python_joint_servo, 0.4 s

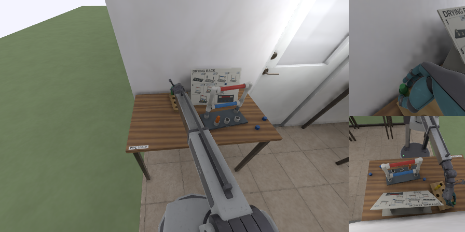R joints -18 84 306 -20 -27 87, 979 309 101, 47 61 -64, 79 -61 -1, 31, tips 15 25 122, 24 71 123, 7 71 123, -8 31 78, -18 33 71. Torso joints 561. Base. Camera 33 182 776, 67 8 -74, 12 -99 0
arm.servo_j([-0.321, 1.472, 0.306, -0.351, -0.477, 1.522])
arm.gripper.move(0.031)
arm.move_thumb(0.015, 0.025, 0.122)
arm.move_index(0.024, 0.071, 0.123)
arm.move_middle(0.007, 0.071, 0.123)
arm.move_ring(-0.008, 0.031, 0.078)
arm.move_little(-0.018, 0.033, 0.071)
torso.move(0.561)
base.move(0.000, 0.000, 0.000)

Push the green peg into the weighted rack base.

arm.servo_j([-0.322, 1.457, 0.308, -0.364, -0.463, 1.537])
arm.gripper.move(0.019)
arm.move_thumb(0.015, 0.030, 0.122)
arm.move_index(0.024, 0.064, 0.123)
arm.move_middle(0.006, 0.065, 0.123)
